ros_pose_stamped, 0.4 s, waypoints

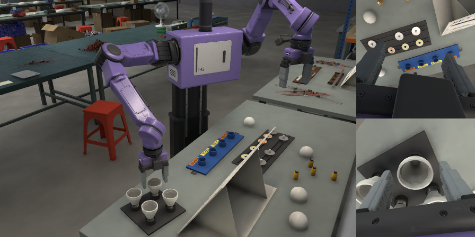R 475 -432 83, 0 0 -100, -1 100 0, 73. L 560 88 416, 0 0 -100, 0 -100 0, 94. Base. Camera 1333 -717 770, -82 37 -43, 41 91 -1
right_pose: {position: {x: 0.4748, y: -0.4319, z: 0.0832}, orientation: {x: 0.007, y: -1.000, z: 0.000, w: 0.002}}
right_gripper: {position: 0.0730}
left_pose: {position: {x: 0.5599, y: 0.0879, z: 0.4162}, orientation: {x: -1.000, y: 0.000, z: 0.000, w: 0.000}}
left_gripper: {position: 0.0940}
base: {forward: 0.0000, left: 0.0000, turn_left: 0.000}

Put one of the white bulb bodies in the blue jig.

right_pose: {position: {x: 0.4748, y: -0.4321, z: 0.0739}, orientation: {x: 0.008, y: -1.000, z: 0.000, w: -0.001}}
left_pose: {position: {x: 0.5593, y: 0.0878, z: 0.4165}, orientation: {x: -1.000, y: 0.000, z: 0.000, w: 0.000}}
base: {forward: -0.0001, left: 0.0000, turn_left: 0.000}
